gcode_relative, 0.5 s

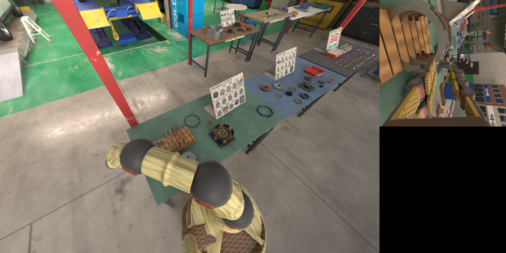R 485 255 170, 28 -92 -27, 0 -28 96, 23. Base. Camera 47 179 928, 57 -16 -81, -27 -96 1

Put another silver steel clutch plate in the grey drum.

G91 G1 X41.4 Y13.5 Z-0.8 A-5.7 B2.3 C1.1 S23.3
